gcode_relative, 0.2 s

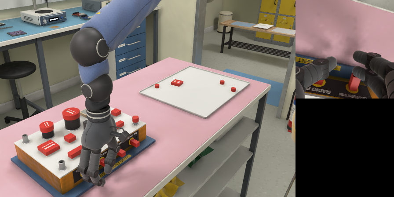R 596 181 51, -1 4 -100, -14 99 4, 28, tips 0 -25 177, 15 24 178, -15 26 178. Base. Camera 108 608 616, 54 -70 -46, -79 -61 0

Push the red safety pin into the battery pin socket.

G91 G1 X-1.8 Y0.2 Z-0.3 A0.0 B0.0 C0.0 S26.9
